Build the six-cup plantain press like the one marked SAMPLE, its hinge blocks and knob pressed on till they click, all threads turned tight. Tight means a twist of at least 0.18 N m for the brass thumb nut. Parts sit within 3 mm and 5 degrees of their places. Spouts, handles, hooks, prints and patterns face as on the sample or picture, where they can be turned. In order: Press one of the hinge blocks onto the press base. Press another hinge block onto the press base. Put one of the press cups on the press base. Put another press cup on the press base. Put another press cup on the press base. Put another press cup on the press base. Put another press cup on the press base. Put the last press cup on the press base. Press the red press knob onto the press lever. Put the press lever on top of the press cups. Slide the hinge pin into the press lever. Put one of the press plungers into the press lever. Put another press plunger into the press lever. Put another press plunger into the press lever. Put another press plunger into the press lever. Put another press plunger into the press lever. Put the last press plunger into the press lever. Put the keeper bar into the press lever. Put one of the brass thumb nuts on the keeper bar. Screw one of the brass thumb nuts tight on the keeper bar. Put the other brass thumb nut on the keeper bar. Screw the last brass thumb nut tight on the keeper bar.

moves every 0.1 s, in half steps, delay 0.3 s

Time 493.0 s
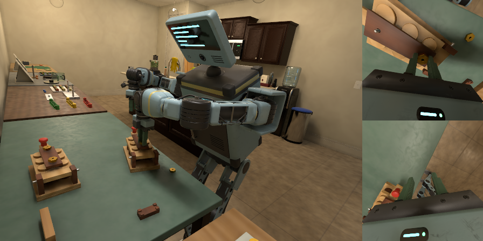C518 R434587547499600500524500597045e466549616 L465602462499600500571501429025e518543407

L500502500500610500500
L500502500500602500500
L500502500500562500500
L500502500500522500500
hold
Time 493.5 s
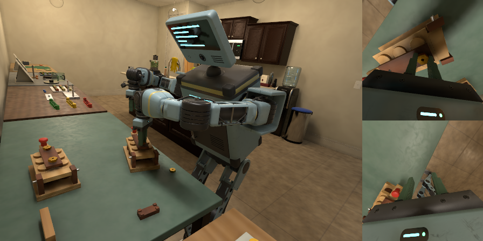C518 R434587548499600500524500597045e466549616 L465602462499600501475500403025e518544407

hold
L500502500500500500511
hold
hold
hold
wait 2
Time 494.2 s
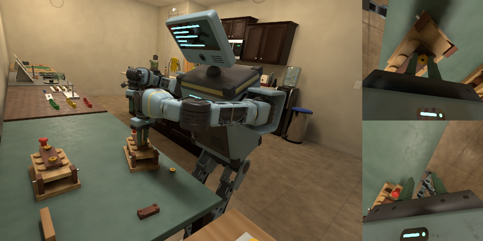C518 R434587548499600500524500597045e466549616 L465602462499600501440500420025e518544407

L500500500500492500500
L500500500500454500500
L500500500500412500500
L500500500500394500500e500492502
L500500500500390500500
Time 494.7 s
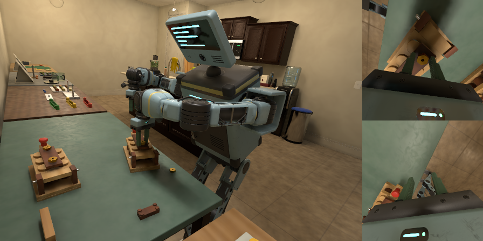C518 R434587547499600500524500597045e466549616 L465602462500600501442500418036e518545407

L500500500500390500500
L500502500500390500500
L500500500500390500500
L500498500500390500500
L500498500500390500500
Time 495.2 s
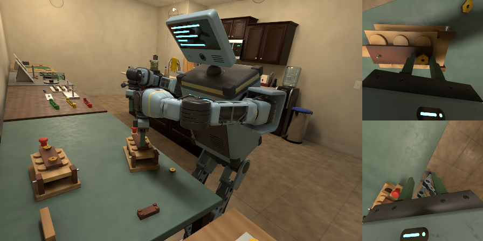C518 R434587548499600500524500597045e467548616 L465603463499600501533501406036e519544407

L500500500500390500500
L500502500500390500500
L500500500500390500500e500490500
L500500500500390500500
L500500500500390500500
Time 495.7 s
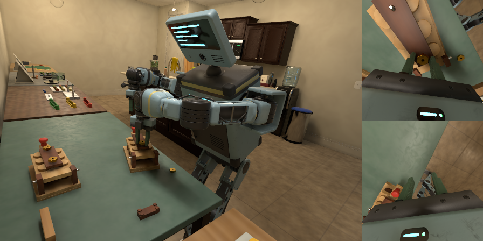C518 R434587547499600500524500597045e467548616 L465602463499600500598501481036e518543407

L500500500500390500500
L500500500500390500500
L500500500500390500500
L500500500500390500500
L500500500500390500500
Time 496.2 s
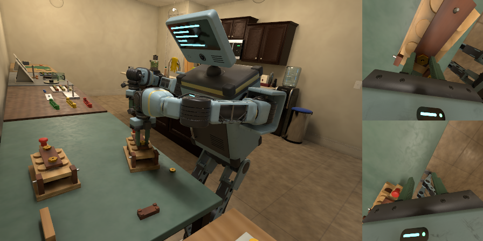C518 R434587547499600500524500597045e467548616 L465602463500600500566500576036e518542408

L502500500500390500500
L502500500500390500500
L500500500498390500500e500488502
L498500500498390500500
L498500500500392500500
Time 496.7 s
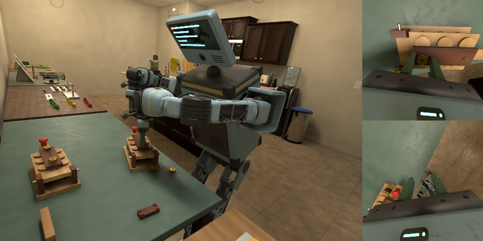C518 R434587547499600500524500597045e467548616 L465602463499600501467499595036e518541407

L500500500500412500500
L502500498500438500500
L500500500500468500500
L500500500500490500500
L500500500500498500500
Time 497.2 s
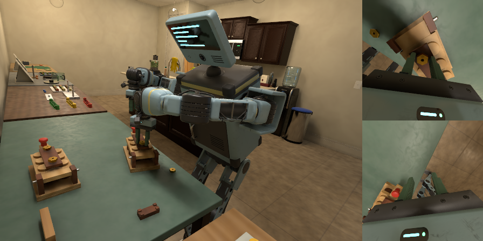C518 R434587548499600500524500597045e466549616 L465602463499600500405499532036e518539408

L500500500500500500464
hold
hold
hold
L500500500500508500500
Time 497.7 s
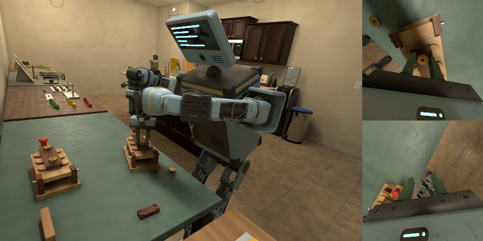C518 R434587547499600500524500597045e466549616 L465602463499600500401499511027e518539408

L500500500500544500500
L500500500500584500500
L500500500500602500500
L500500500500606500500
L500500500500606500500
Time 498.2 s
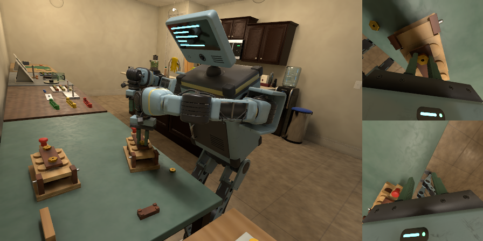C518 R434587547499600500524500597045e466549616 L465602463499600500403499525025e518539408

L500500500500606500500
L500500500500606500500
L500500500500606500500
L500500500500606500500
L500500500500606500500
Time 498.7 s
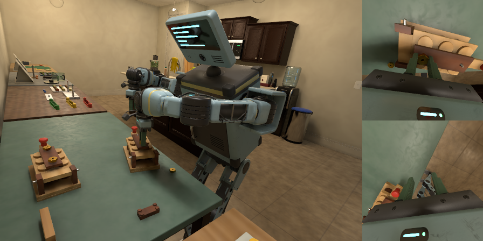C518 R434587547499600500524500597045e466549616 L465602463499600500468499595025e518541407

L500500500500606500500
L500500500500606500500
L500500500500606500500
L500500500500606500500
L500500500500606500500
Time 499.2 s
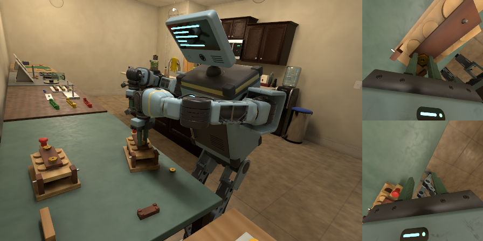C518 R434587547499600500524500597045e466549616 L465603462499600501563500578025e518542407

L500500500500606500500
L500500502500606500500e500494502
L500500502500606500500
L500500500500608500500
L500500500500608500500
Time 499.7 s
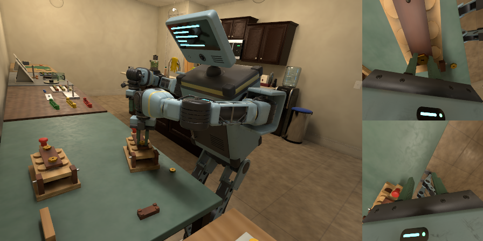C518 R434587547499600500524500597045e466549616 L465603462499600501599501488025e519544407

L500500500500606500500
L500500500500606500500
L500500500500606500500
L500500500500606500500
L500500500500606500500
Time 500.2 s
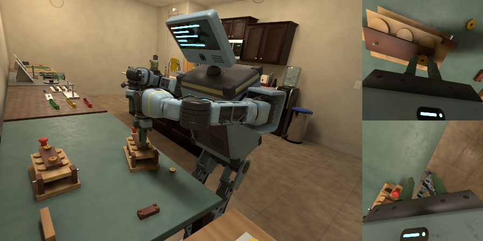C518 R434588548499600500524500597045e467548616 L465603462500600501542501409025e518543407

L500500500500598500500
L500500500500562500500
hold
hold
hold
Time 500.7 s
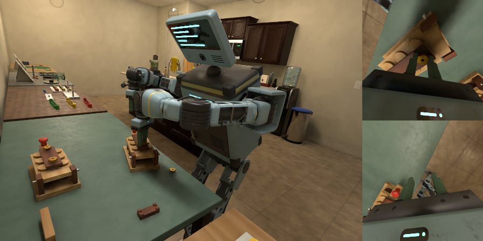C518 R434587547499600500524500597045e467548616 L465603462500600500448500415025e518544407

L500500500500500500511
hold
hold
hold
L500500500500474500500
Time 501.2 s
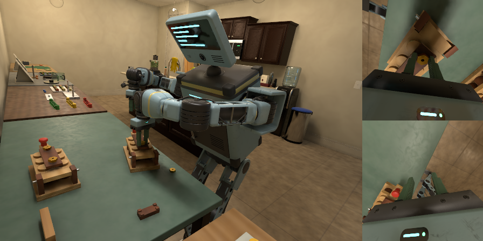C518 R434587547499600500524500597045e467548616 L465603462500600500440500420036e518544407

L500500500500430500500
L500500500500400500500
L500500500500392500500
L500500500500390500500
L500500500500390500500
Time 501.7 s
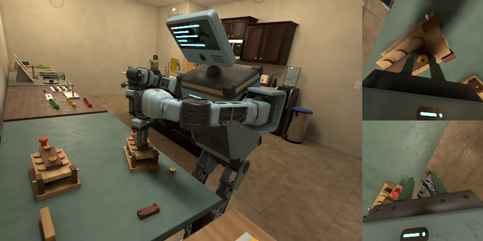C518 R434587547499600500524500597045e467548616 L465603462500600500471500404036e518544407

L500500500500390500500e500490500
L500500500500390500500
L500500500500390500500
L500500500500390500500
L500500500500390500500
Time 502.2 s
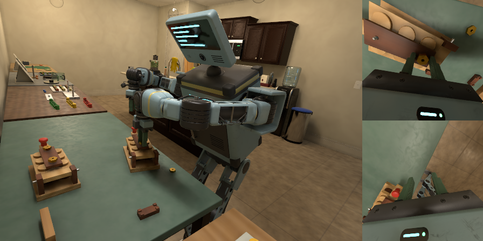C518 R434587547499600500524500597045e467548616 L465603462500600501568501427036e518544407

L500500500500390500500
L500500500500390500500
L500500500500390500500
L500500500500390500500
L500500500500390500500
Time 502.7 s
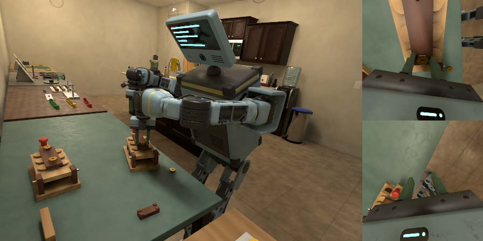C518 R434587547499600500524500597045e467548616 L465603463500600501599500512036e518543407

L500500500500390500500
L500500500500390500500
L500500500498390500500e500488502
L500500500498390500500
L500500500500390500500
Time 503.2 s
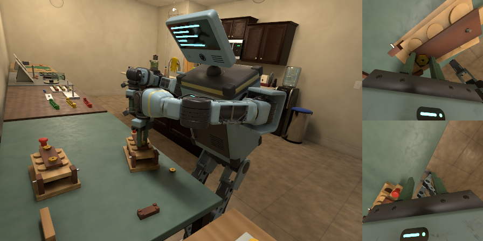C518 R434587547499600500524500597045e467548616 L465603463500600501539499592036e518542407

L502500500500390500500
L500500500500390500500
L500500500500390500500
L500500500500402500500
L500500500500424500500
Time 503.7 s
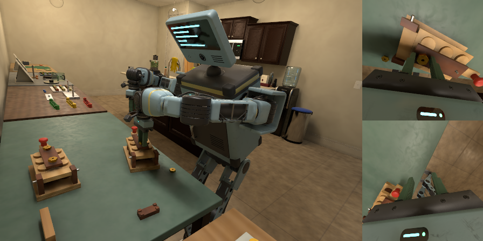C518 R434587547499600500524500597045e467548616 L465603463500600500432499573036e518540408

L500500500500452500500
L500500500500480500500
hold
hold
L500500500500500500464
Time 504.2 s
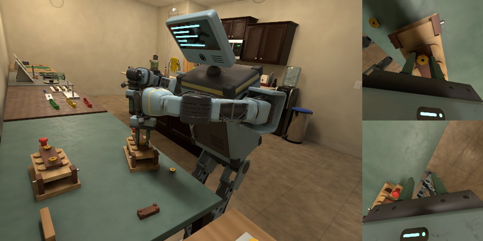C518 R434587547499600500524500597045e467548616 L465603463499600501401499512036e518540408

hold
hold
hold
L500500500500524500500
L500500500500568500500
L500500500500596500500
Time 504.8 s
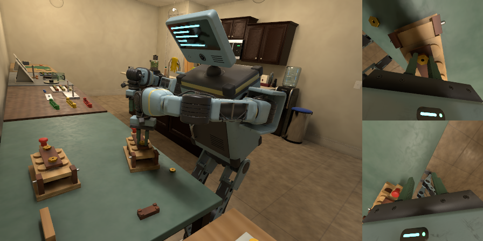C518 R434587547499600500524500597045e467548616 L465603463499600501401499512026e518540408

L500500500500604500500
L500500500500606500500
L500500500500606500500
L500500500500606500500
L500500500500606500500
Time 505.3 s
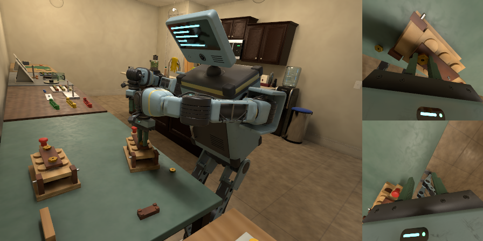C518 R434587547499600500524500597045e467548616 L465603463500600501427499568025e518541408

L500500500500606500500
L500500500500606500500
L500500500500606500500
L500500502500606500500e498496504
L500500502500606500500
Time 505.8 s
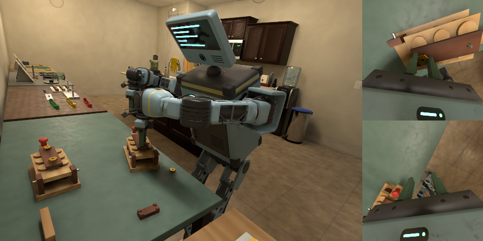C518 R434587547499600500524500597045e467548616 L465603462500600500518500598025e518542407

L500500502500606500500
L500500500500606500500
L500500500500606500500
L500500500500606500500
L500500500500606500500
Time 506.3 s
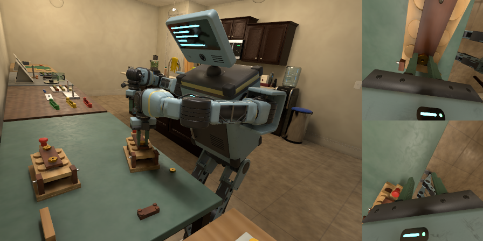C518 R434587547499600500524500597045e467548616 L465603463499600500593500537025e518542407

L500500500500606500500
L500500500500606500500
L500500500500606500500
L500500500500606500500
L500500500500606500500
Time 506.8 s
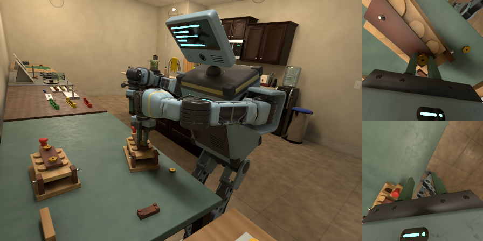C518 R434587547499600500524500597045e467548616 L465603463499600500586501450025e518544407

L500500500500606500500
L500500500500606500500
L500500500500606500500
L500500500500582500500
L500498500500538500500
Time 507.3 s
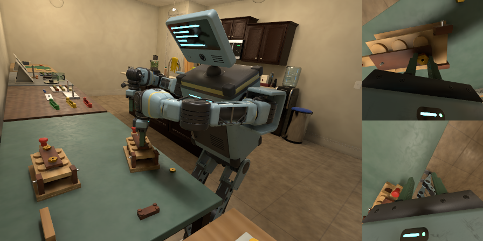C518 R434587548499600500524500597045e467548616 L465603463499600501493501400025e518544407

hold
hold
L500498500500500500500
hold
L500498500500500500511
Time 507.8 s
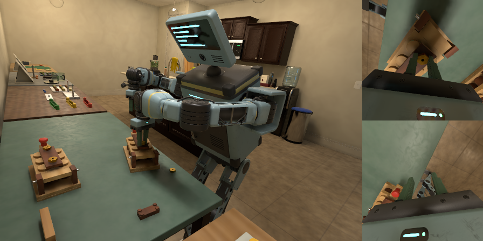C518 R434587547499600500524500597045e467548616 L465603463499600501440500420025e518545407

hold
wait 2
L500502500500476500500
L500502500500430500500
L502500500500400500500
L502500500500392500500e500492500
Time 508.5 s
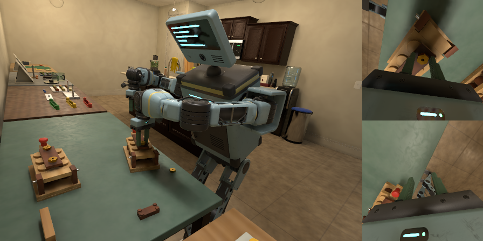C518 R434587547499600500524500597045e467548616 L465603463499600501440500420036e518545407

L500500500500390500500
L498500500500390500500
L500500500500390500500
L500500498500390500500
L500500498500390500500
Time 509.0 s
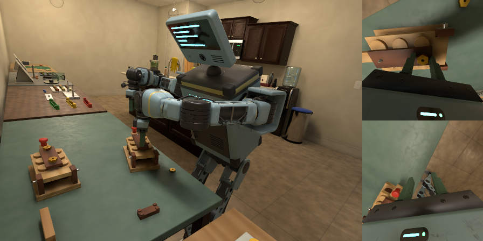C518 R434587547499600500524500597045e467548616 L465603463499600500512501401036e518544407

L500500500500390500500
L500500500500390500500
L500500500500390500500
L500500500500390500500
L500500500500390500500e500490500
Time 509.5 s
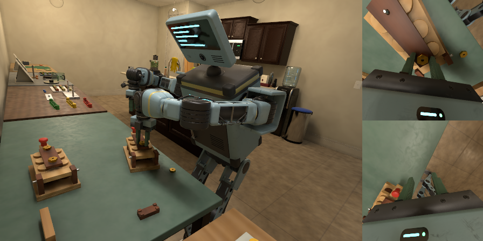C518 R434587547499600500524500597045e467548616 L465603463500600500596501471036e518543407

L500500500500390500500
L500500500500390500500
L500500500500390500500
L500500500500390500500
L500500500500390500500
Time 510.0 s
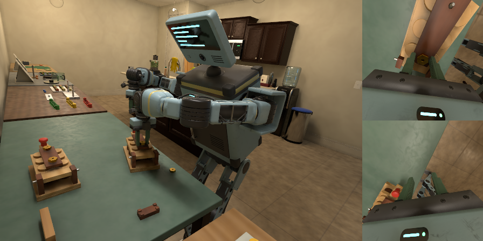C518 R434588547499600500524500597045e466549616 L465603463500600501573500568036e518542407

L500500500500390500500
L500500500498390500500
L500500500498390500500
L500500500500390500500
L500500500500390500500
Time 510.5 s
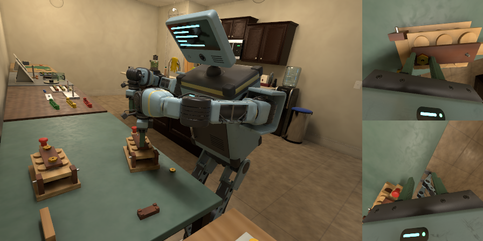C518 R434587547499600500524500597045e466549616 L465603463500600501478499597036e518541407

L500500500500402500500
L500500500500424500500e500490502
L500500500500452500500
L500500500500480500500
hold
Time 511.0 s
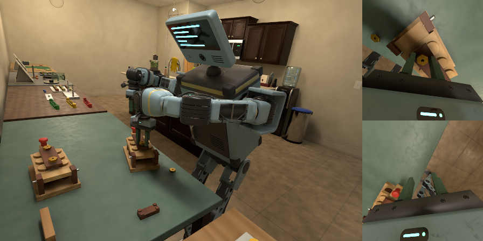C518 R434587547499600500524500597045e466549616 L465603463500600500406500533036e518540408

L500500500500500500500
L500500500500500500464
hold
hold
hold
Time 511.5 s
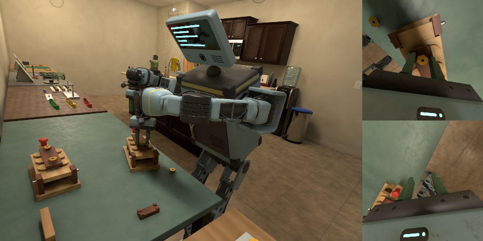C518 R434587547499600500524500597045e467548616 L465603463500600501401500511036e518539408

L500500500500524500500
L500500500500568500500
L500500500500596500500
L500500500500604500500
L500500500500590500500
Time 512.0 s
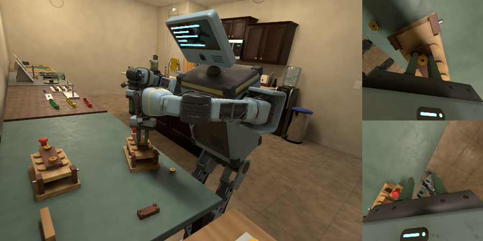C518 R434587547499600500524500597045e467548616 L465603463500600500403500526025e518539408

L500500500500562500500
L500500500500542500500
L500500500500536500500
L500500500500534500500
L500500500500534500500
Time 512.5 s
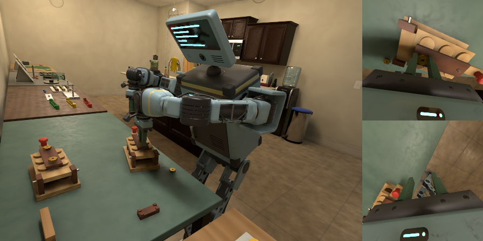C518 R434587547499600500524500597045e467548616 L465603463500600500449500586025e518541408

L500500500500550500500
L500500500500580500500
L500500500500600500500
L500500500500606500500
L500500500500606500500
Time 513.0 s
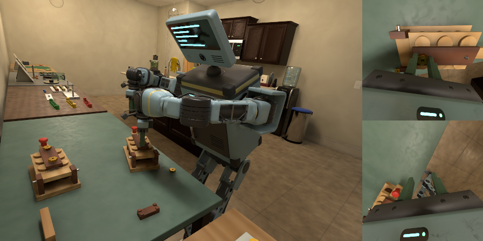C518 R434587547499600500524500597045e467548616 L465603463499600500489500599025e518541408

L500500500500606500500
L500500500500606500500
L500500500500606500500
L500500500500606500500
L500500500500606500500
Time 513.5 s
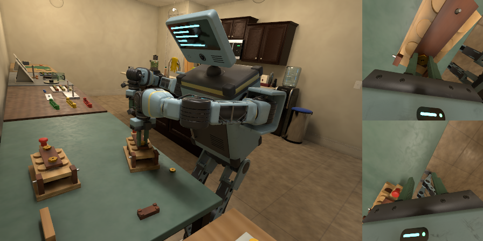C518 R434587548499600500524500597045e467548616 L465603463499600500578500563025e518543407

L500500500500590500500
L500500500500560500500
L500500500500542500500
L500500500500536500500
L500500500500534500500
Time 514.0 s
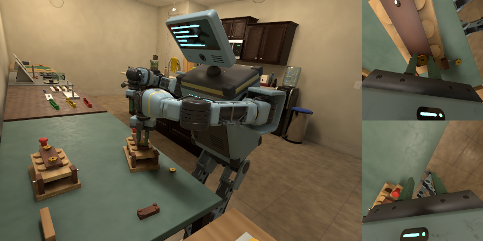C518 R434587547499600500524500597045e467548616 L465603463499600501597501477025e518544407

L500500500500534500500
L500500500500552500500
L500500500500580500500
L500500500500598500500
L500500500500604500500
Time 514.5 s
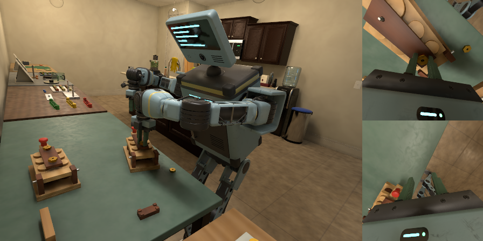C518 R434587547499600500524500597045e467548616 L465603463499600501585501448025e518544407

L500500500500606500500
L500500500500606500500
L500500500500606500500
L500500500500606500500
L500498500500582500500
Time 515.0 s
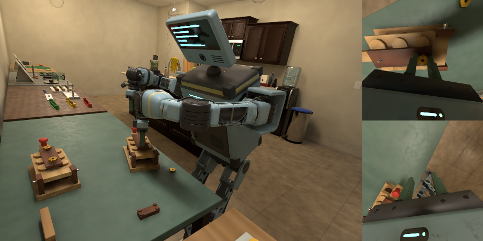C518 R434587547499600500524500597045e467548616 L465603463499600501503501400025e519545407

L500498500500540500500
hold
hold
hold
hold
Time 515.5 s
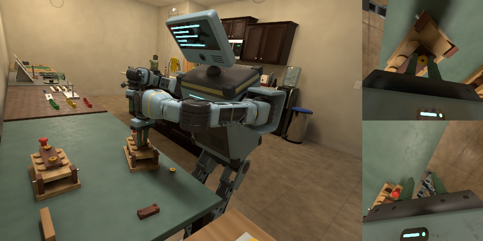C518 R434587547499600500524500597045e467548616 L465603462500600501440500420025e519545407

hold
hold
hold
L500496500500500500511
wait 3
L500502500500474500500
L500502500500430500500e500492500
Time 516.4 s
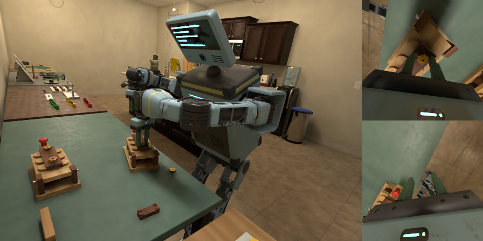C518 R434587547499600500524500597045e467548616 L465603463500600501440500420036e518545407

L500500500500402500500
L500500500500392500500
L502500500500390500500
L500500500500390500500
L500500500500390500500
